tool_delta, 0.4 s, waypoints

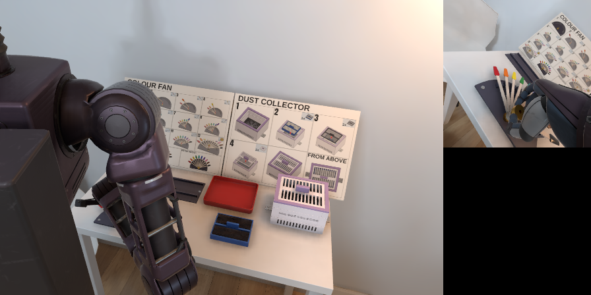R -252 684 673, 1 100 0, -4 0 100, 8, tips 15 23 91, 16 49 92, 6 37 55, -8 34 50, -18 33 45. Base. Camera 722, 3 55 84, 100 -5 0

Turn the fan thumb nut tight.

R497499501500500499492t500502499i500497499m500501499r500500500l500500500 B500500500
